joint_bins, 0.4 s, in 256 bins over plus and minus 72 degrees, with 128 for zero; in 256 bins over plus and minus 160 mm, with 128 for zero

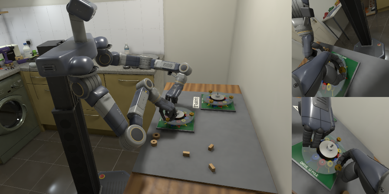R joints 29 48 -84 112 14 -99 71, 444 -57 76, 1 1 -100, 99 -10 1, 17, tips 13 30 124, 24 62 125, 6 62 125, -10 42 56, -22 42 51. L joints 22 73 -80 58 106 -97 -102, 483 85 74, 0 0 -100, 74 67 0, 17, tips 16 -31 123, 24 -64 125, 6 -62 125, -10 -42 56, -22 -42 51. Torso joints 615. Base. Camera 345 -1016 707, -1 89 -45, 100 -2 -6

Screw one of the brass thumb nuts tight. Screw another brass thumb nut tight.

134 129 125 130 132 136 119 44 123 112 133 129 134 130 128 136 131 128 128 128 128 128 128 132 126 129 132 127 132 136 45 128 142 133 129 120 130 128 120 131 128 128 128 128 128 128 128 128 128 128
